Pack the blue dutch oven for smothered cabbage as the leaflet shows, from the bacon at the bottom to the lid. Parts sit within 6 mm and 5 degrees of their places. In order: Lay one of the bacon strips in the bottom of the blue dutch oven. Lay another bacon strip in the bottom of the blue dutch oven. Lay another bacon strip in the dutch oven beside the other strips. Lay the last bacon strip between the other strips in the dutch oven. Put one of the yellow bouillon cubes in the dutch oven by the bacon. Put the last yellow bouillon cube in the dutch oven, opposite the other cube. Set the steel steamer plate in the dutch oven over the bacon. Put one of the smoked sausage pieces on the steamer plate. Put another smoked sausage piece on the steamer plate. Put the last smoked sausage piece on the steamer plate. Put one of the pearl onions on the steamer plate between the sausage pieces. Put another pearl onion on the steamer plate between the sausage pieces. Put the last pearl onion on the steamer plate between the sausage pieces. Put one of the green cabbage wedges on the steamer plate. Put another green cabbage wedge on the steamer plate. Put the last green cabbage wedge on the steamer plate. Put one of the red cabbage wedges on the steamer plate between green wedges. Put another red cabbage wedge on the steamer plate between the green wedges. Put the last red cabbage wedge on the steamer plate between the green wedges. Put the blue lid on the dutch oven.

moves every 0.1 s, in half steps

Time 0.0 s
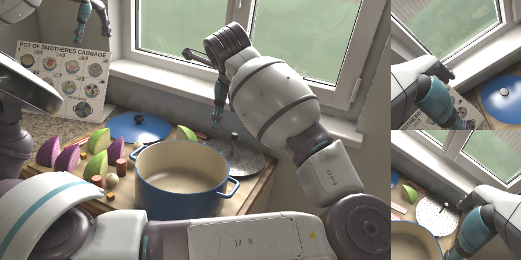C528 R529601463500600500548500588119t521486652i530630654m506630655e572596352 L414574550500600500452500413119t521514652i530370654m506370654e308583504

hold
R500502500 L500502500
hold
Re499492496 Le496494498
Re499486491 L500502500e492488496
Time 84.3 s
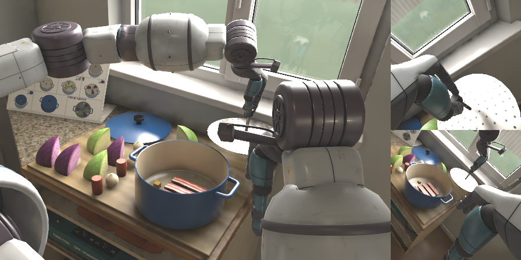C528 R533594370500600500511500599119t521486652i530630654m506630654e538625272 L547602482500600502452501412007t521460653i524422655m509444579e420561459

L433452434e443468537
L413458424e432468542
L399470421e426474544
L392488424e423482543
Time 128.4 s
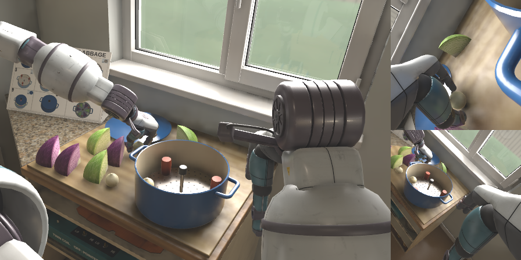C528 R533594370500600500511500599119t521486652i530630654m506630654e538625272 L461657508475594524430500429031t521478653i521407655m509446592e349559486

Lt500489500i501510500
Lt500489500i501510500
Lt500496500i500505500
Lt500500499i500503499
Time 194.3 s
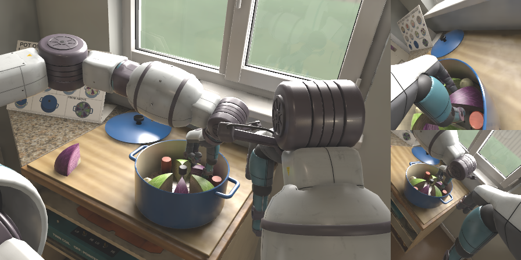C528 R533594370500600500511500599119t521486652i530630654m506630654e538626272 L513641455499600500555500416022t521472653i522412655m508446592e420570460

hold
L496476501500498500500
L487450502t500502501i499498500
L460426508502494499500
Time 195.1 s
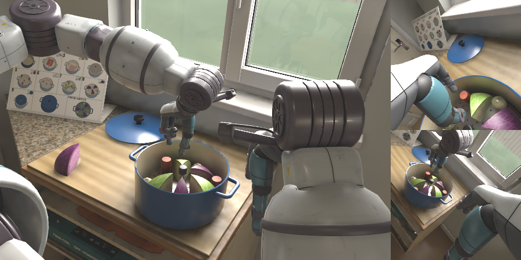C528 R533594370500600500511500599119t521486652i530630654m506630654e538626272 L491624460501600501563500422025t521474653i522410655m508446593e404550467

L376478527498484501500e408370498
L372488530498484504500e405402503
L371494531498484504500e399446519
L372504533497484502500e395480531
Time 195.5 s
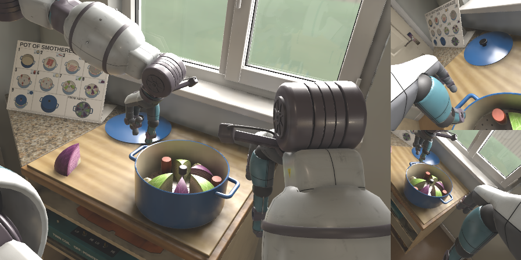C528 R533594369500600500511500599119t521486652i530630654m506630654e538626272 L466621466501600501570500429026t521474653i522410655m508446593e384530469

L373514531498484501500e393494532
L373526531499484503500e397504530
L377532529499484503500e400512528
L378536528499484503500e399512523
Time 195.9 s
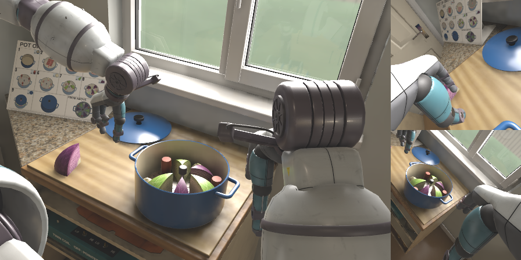C528 R533594370500600500511500599119t521486652i530630654m506630654e538626272 L441626472501600500578500437026t521474653i522410655m508446593e362530475

L378540528499484503500e400516520
L380542530499484503500e399520516
L386540528498486501500e403522511
L407534520498488501500
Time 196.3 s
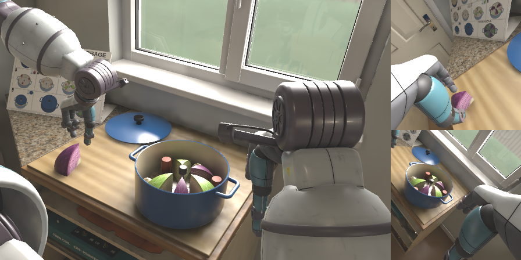C528 R533594370500600500511500599119t521486652i530630654m506630654e538626272 L417634478500600500584499445026t521474653i522410655m508446593e341534478

L434522514501492502500
L466514507499496503500
hold
hold
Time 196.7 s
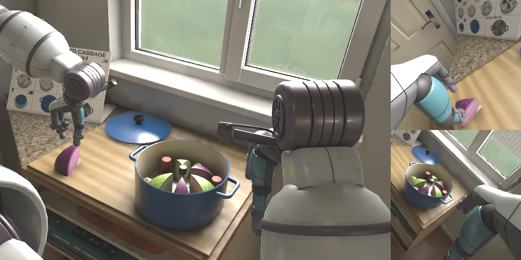C528 R533594370500600500511500599119t521486652i530630654m506630654e538626272 L411637479500600500585500448026t521474653i522410655m508446593e333536479

hold
hold
L500518500
L503538501502498499500
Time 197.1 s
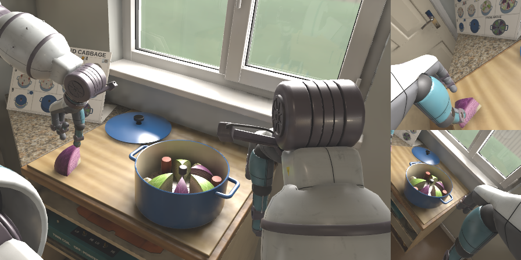C528 R533594370500600500511500599119t521486652i530630654m506630654e538626272 L411637479500600500585500448026t521474653i522410655m508446593e333537479

L503550501
L503544501
L500536500e513514505
L500524500
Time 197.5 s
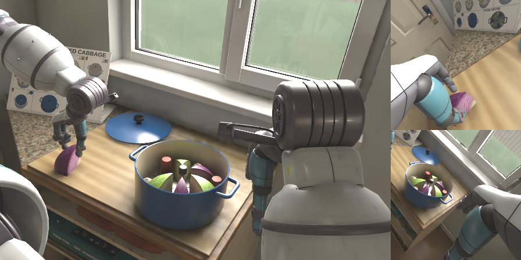C528 R533594370500600500511500599119t521486652i530630654m506630654e538626272 L411647479500600500586500448026t521474653i522410655m508446593e336542481

L499512498500500500500
hold
hold
Lt500497500i500504500
Lt500493500i501508500
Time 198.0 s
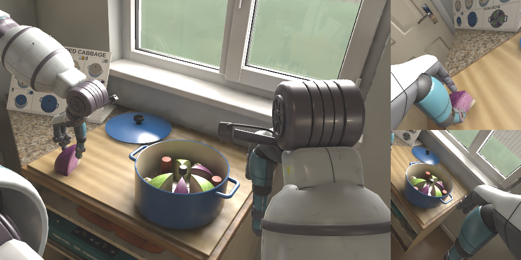C528 R533594370500600500511500599119t521486652i530630654m506630654e538626272 L411648479500600500586500448026t521474653i522410655m508446593e337542482

Lt500490500i501510500
Lt500489500i501511500
Lt500490500i500506500
Lt500501500i500502500
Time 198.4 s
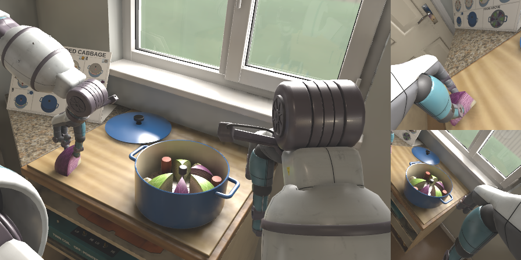C528 R533594370500600500511500599119t521486652i530630654m506630654e538626272 L411648479500600500586500448010t521464654i523420656m508446593e337542482

Lt501496498i501507497m500500499
Lt501490497i502514496m501500496
Lt502484495i503516495
Li502514496m500500496
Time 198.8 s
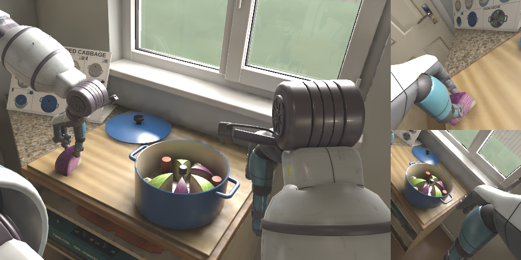C528 R533594370500600500511500599119t521486652i530630654m506630654e538626272 L411648479500600500586500448009t521464653i524423654m509446589e337542482

L500500500t501484496i502515496m500500496
Lm500500496
Lt502485496m500500496
Lm500500496
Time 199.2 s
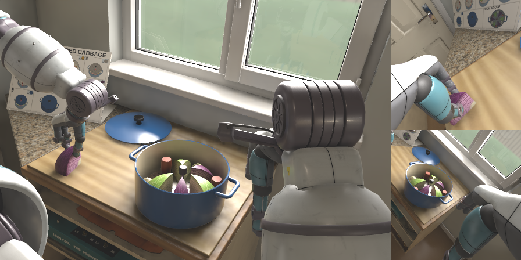C528 R533594370500600500511500599119t521486652i530630654m506630654e538626272 L411648479500600500586500448008t521463653i524424655m509446584e337542482

hold
L500498500m500500496
L504484499500502500500
L511466498500506500500
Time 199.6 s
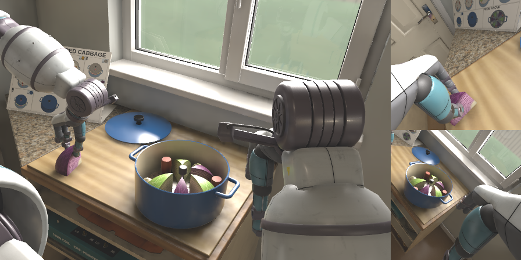C528 R533594370500600500511500599119t521486652i530630654m506630654e538626272 L411648479500600500586500448008t521463653i524424655m509446580e337542481

L532440490500516500500m500498499
L552424481500530500500e524452481
L575416475500542500500e538448478
L587418471500548500500e543450478
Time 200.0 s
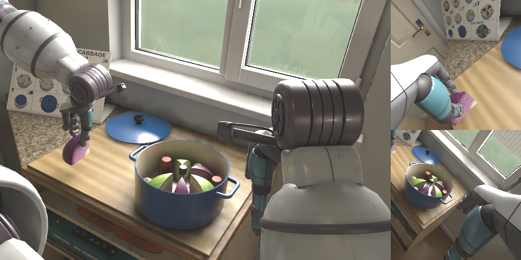C528 R533594370500600500511500599119t521486652i530630654m506630654e538625272 L421633476500600500574500433009t521463653i524423655m509444579e341533478

L595422469500552500500e545452477
L598424469500554500500e545458477
L602432468499556498500e544466479
L605440466499558498500e542470480
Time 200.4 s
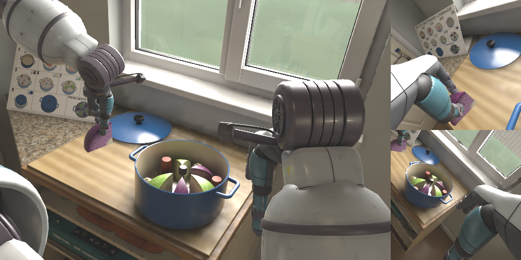C528 R533594370500600500511500599119t521486652i530630654m506630654e538625272 L438620470499600501549501413009t521463653i524423655m509444579e350525474

L610448466501560497500e543480485
L613458463501562497500e543488488
L618468463499564498500e543496492
L619478464499566498500e545506495
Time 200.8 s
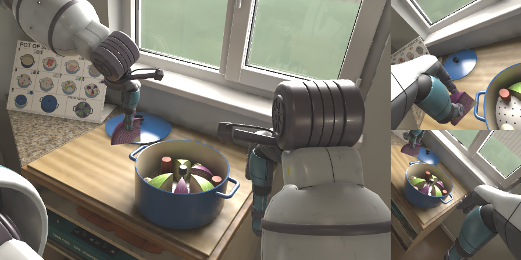C528 R533594370500600500511500599119t521486652i530630654m506630654e538625272 L461610463499600501508501400009t521463653i524423655m509444579e361521470

L617492465499564496500e546516500
L610506466499560496500e545526505
L582524475499546496500e536530509
L550534485498530497500e522530511
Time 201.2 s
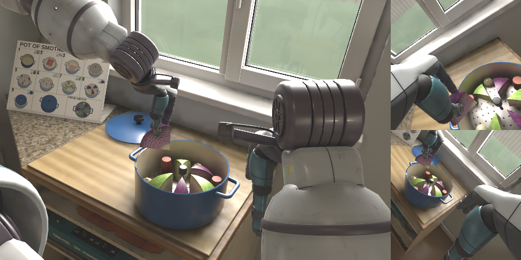C528 R533594370500600500511500599119t521486652i530630654m506630654e538625272 L485609455499600501463501407009t521463653i524423655m509444579e371525470

L521528495
hold
L498502501
L499500498501500497500
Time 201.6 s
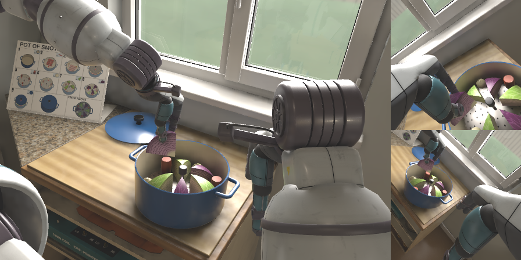C528 R533594370500600500511500599119t521486652i530630654m506630654e538626272 L488613455500600500458500409009t521463653i524423655m509444579e372528471

hold
hold
L498518501
L498538501498502501500
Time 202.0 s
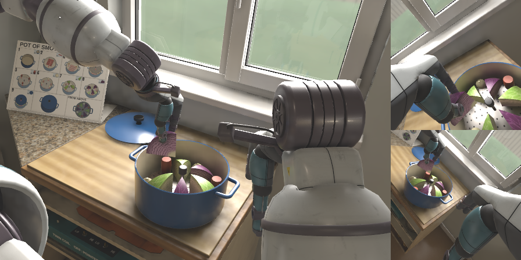C528 R533594370500600500511500599119t521486652i530630654m506630654e538626272 L488614454500600501458501409009t521463653i524423655m509444579e372528472

L498560501e511530512
L501570502500502500500e515532511
L500578500e520536511
L500576500e520538511
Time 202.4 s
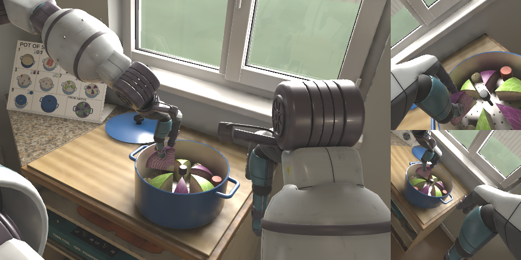C528 R533594370500600500511500599119t521486652i530630654m506630654e538626272 L488627455500600500456500410009t521463653i524423655m509444579e375535474

L499568498e517536510
L500554500e515528507
L500538500
L500524500t502488497i502511496
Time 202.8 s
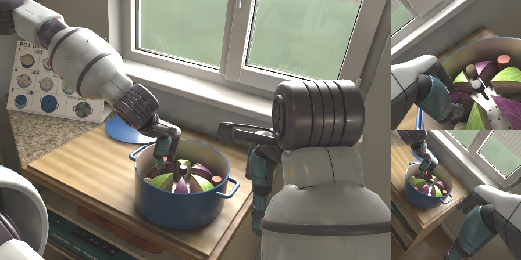C528 R533594370500600500511500599119t521486652i530630654m506630654e538626272 L488639455500600500456500410009t521463653i524423655m509444579e378541476

L500512500t501496499i501504499
Lt500501500i500499500
hold
Li500499500
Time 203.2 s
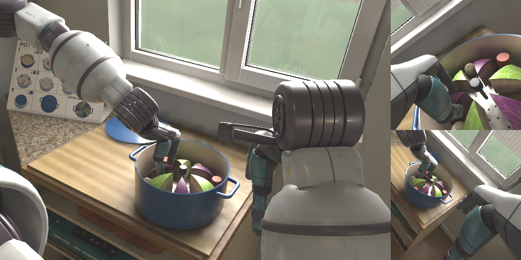C528 R533594370500600500511500599119t521486652i530630654m506630654e538626272 L488641454500600500456500410012t521465653i524422655m509444579e379542476

Lt500501500
Lt500503500i499498500
Lt500507500i498492500m500501504
Lt500507500i498491499m500502508
Lt500504500i499494499m500500506
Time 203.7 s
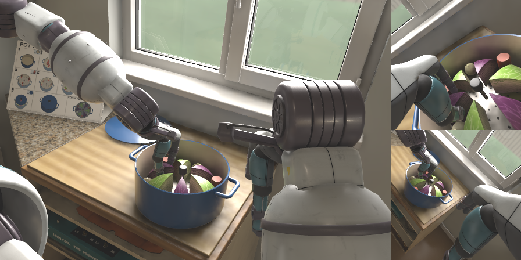C528 R533594370500600500511500599119t521486652i530630654m506630654e538626272 L488641455500600500456500410021t521471653i522414655m509445583e379542476

Lt501500500i500498500m500500507
Lt500499500m500500507
Lm500501505
Li500501500m500500503
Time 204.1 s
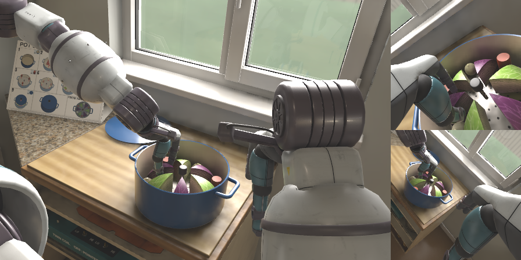C528 R533594370500600500511500599119t521486652i530630654m506630654e538626272 L488641455500600500456500410022t521472653i522412655m509446591e379542476

hold
hold
L498476501
L497448507t500502500i499498500e481468494
L491418526t500505500i499495500e459454494
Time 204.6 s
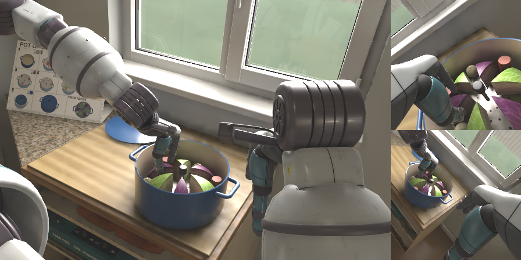C528 R533594370500600500511500599119t521486652i530630654m506630654e538626272 L488636455500600500456500410022t521472653i522412655m509446593e377539476

L483406546t500509500i499491500e443458498
L471422578498502501500t500508500e425476508
L463452605e418494515
L459486620500502500500i500498500e419512520
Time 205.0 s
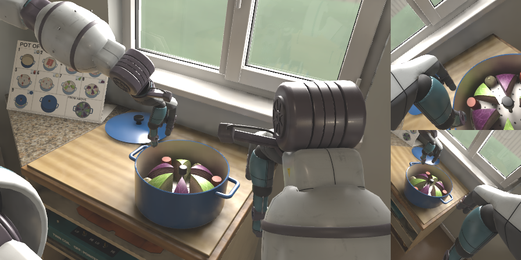C528 R533594369500600500511500599119t521486652i530630654m506630654e538626272 L484622466500600500456500410035t521480653i521404655m509445593e363534477

L460502625500502500500e424522521
L459514623500502500500e432530520
L459516623502502499500e436530517
L458524619502502499500e443532515
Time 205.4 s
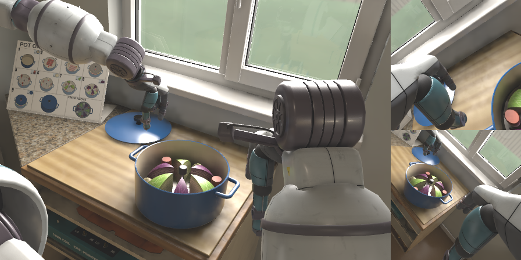C528 R533594370500600500511500599119t521486652i530630654m506630654e538626272 L475622491499600500454499411037t521481653i521403655m509445593e349539481

L458528619500502500500e450538515
L461530619500502500500e453536513
L459538620502502499500e465538512
L461538619502502499500e469540512
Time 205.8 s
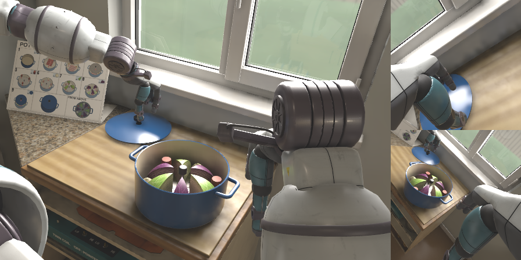C528 R533594370500600500511500599119t521486652i530630654m506630654e538626272 L466629519499600500452499412037t521481653i521403655m509445593e341547483

L460540618502502499500e476542511
L460540615e482538510
L461540609502502499500e487538509
L469532589e493532507
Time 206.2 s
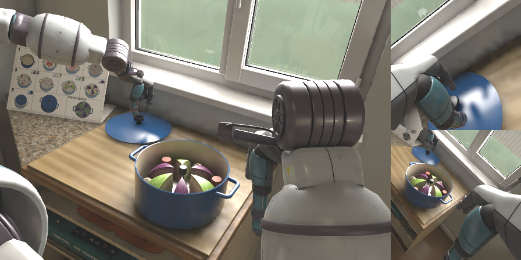C528 R533594370500600500511500599119t521486652i530630654m506630654e538626272 L458637542499600500451499413037t521481653i521403655m509445593e337554485

L479526565e496526505
L489512534e499512503
L496504512502500499500
hold
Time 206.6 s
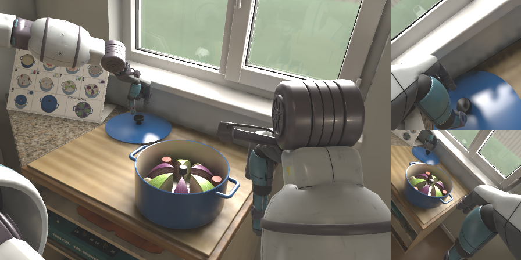C528 R533594370500600500511500599119t521486652i530630654m506630654e538626272 L454640551499600500451500413037t521481653i521403655m509445593e337558486

L502498499
hold
hold
L499522498
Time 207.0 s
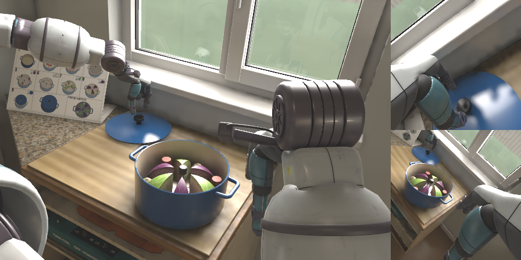C528 R533594370500600500511500599119t521486652i530630654m506630654e538626272 L455640551500600500451500413037t521481653i521403655m509445593e337558486

L498542497
L496554498
L498548501e507514503
L498538501e507512503
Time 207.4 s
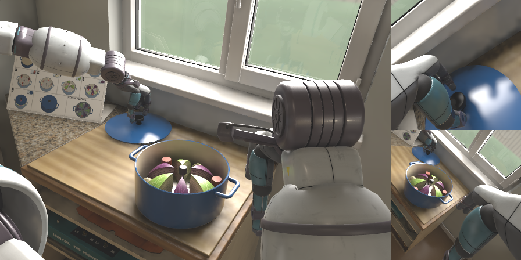C528 R533594370500600500511500599119t521486652i530630654m506630654e538626272 L454650551500600500451500413037t521481653i521403655m509445593e337562487

L502526499
L500512500
hold
hold
